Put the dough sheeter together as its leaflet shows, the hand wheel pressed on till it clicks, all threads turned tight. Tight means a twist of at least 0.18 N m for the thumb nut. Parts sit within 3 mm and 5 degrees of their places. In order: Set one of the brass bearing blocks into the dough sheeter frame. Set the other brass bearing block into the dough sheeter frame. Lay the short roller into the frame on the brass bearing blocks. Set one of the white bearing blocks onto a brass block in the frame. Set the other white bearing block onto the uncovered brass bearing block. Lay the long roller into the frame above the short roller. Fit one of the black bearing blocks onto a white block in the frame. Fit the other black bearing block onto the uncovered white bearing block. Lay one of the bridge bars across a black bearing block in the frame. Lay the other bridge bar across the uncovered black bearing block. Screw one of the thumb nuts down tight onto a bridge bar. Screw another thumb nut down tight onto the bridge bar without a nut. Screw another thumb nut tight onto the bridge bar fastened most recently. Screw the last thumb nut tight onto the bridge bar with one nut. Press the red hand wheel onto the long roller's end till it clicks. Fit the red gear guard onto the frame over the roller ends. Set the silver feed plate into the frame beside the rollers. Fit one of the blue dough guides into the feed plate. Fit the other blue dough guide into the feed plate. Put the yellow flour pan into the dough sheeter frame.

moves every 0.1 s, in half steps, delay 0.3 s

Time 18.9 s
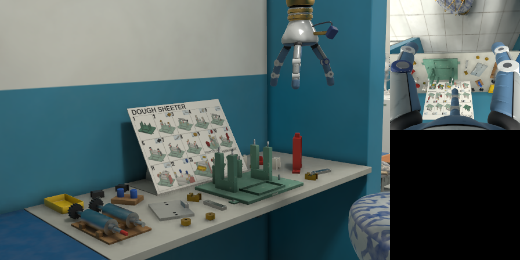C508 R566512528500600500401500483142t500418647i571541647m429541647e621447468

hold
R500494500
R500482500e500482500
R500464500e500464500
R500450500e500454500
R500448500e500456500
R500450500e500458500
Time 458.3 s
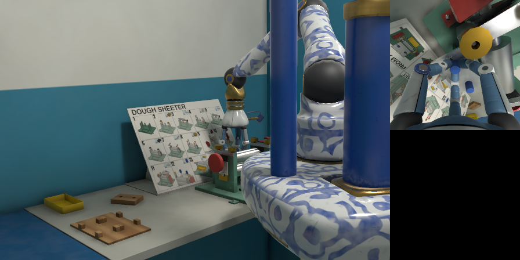C508 R534575619499600500468499405016t500484646i514508646m486508646e585467575

Rt500498500m498501500
Ri502501500
Rt500499500i502501500
Rt500498500m499501500
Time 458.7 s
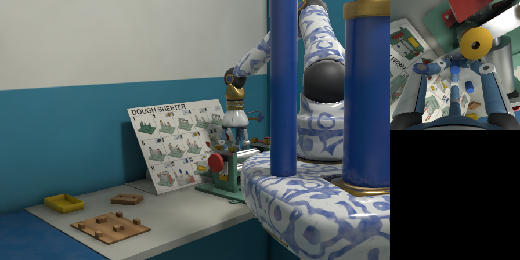C508 R534575619499600500468499405023t500481646i517510646m483510646e585467575

Rm499501500
hold
hold
Ri501500500
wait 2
R497460497
R487424490500502500500
R453416468500508500500
R416438445500516500500
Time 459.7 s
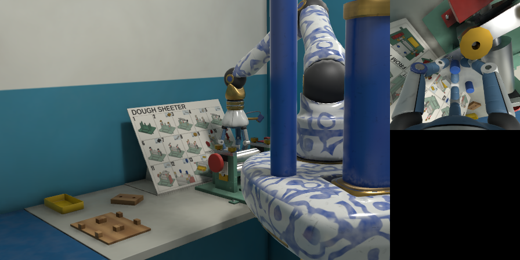C508 R534575619499600500468499405026t500479646i518510647m482510646e585466574

R391472431500520500500
R379498423499520499500
R377512420499522499500
R377514420500522500500e414510496
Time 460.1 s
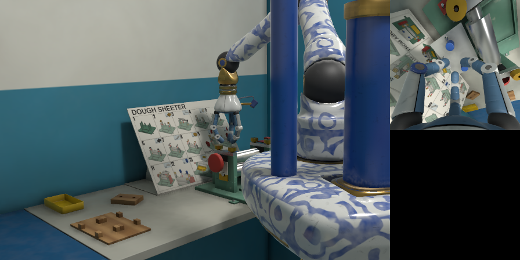C508 R522560612499600501461500408026t500479646i519510647m482510646e577457568

R377512420500522500500
R379514423499522501500
R382526426499520501500
R394540431500518500500
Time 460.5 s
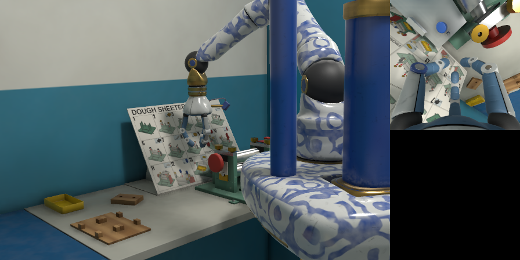C508 R496562595500600501447501415026t500479646i519510647m482510646e558459567

R430556454500512500500
R469560478
R493540496500502503500
R500516500
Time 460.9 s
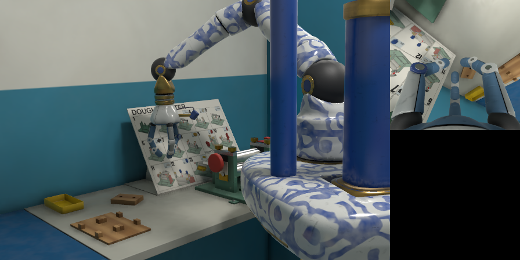C508 R473569581501600500436501423026t500479646i519510647m482510646e539466565

hold
hold
hold
hold
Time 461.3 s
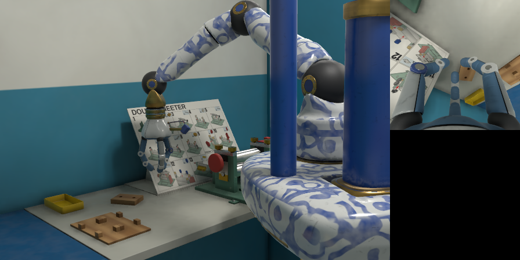C508 R471576579500600500435500424026t500479646i519510647m482510646e537469566

B500503500
B500510500
B500521500
B500532500
B500539500
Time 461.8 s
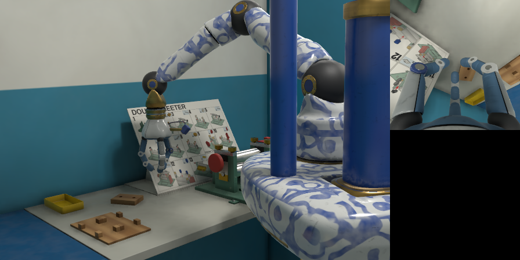C508 R470576579500600500435500424026t500479646i519510647m482510646e536469565

B500543500
B500543500
B501541500
B501534500
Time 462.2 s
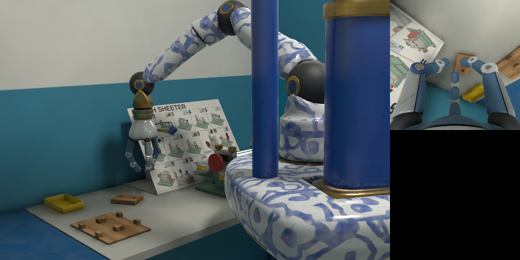C508 R457576577500600500435500424026t500479646i519510647m482510646e521469563

B500524500
B499513500
hold
hold
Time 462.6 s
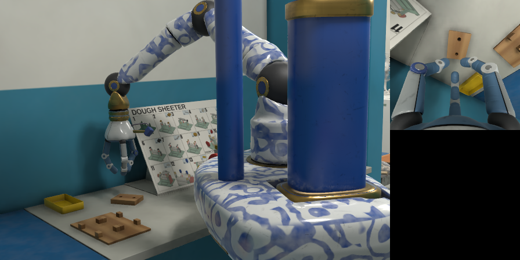C508 R441576574500600500435501424026t500479646i519510647m482510646e507469560

R497500500
R475504494500504500500
R445510490500506500500
R418520486500510500500
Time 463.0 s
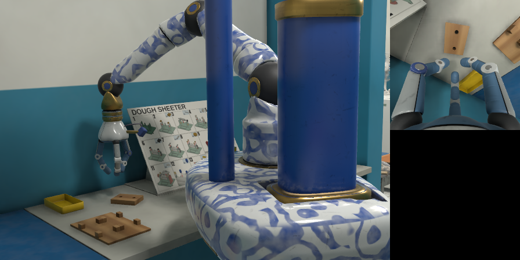C508 R440576574500600500435500424026t500479646i519510647m482510646e506469560

R401530484500512500500
R394532482500512500500
R400532482501512501500
R426532486501508501500
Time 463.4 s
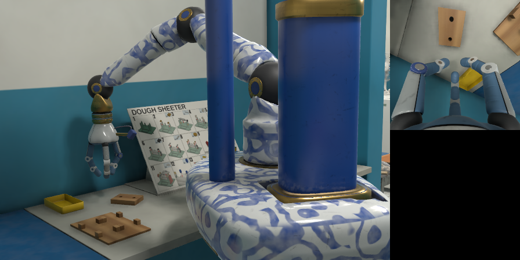C508 R427579572501600500431500428026t500479646i519510647m482510646e494478557

R455530492501506501500
R480520497
R493508499
hold
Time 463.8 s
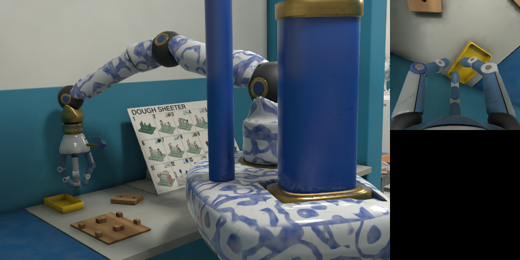C508 R409586569501600500426501433026t500479646i519510647m482510646e481493551

hold
hold
hold
R500516500
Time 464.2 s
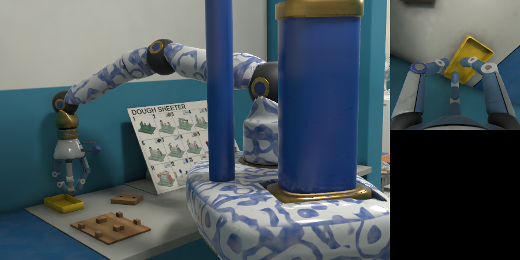C508 R408587568501600500425501433026t500479646i519510647m482510646e480494551

R501532499500498500500
R501538499
R501530499
R500516500
hold
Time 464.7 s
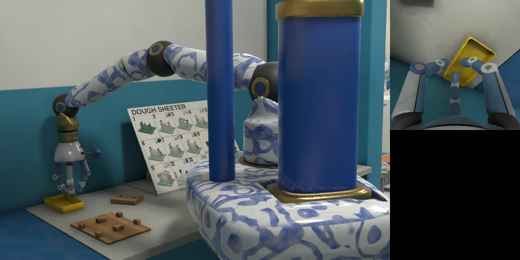C508 R408593568501600500426501433026t500479646i519510647m482510646e480497551

hold
R501500499
hold
Rt500502500i498499500m502499500
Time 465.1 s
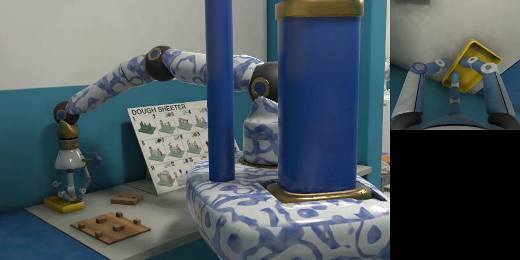C508 R408595568501600500426501433026t500479646i519510647m482510646e479498551

Rt500504500i496498500m504498500
Ri496498500
Rt500504500i496498500m504498500
Rt500504500i496498500m504498500
Rt500504500i496498500m504498500
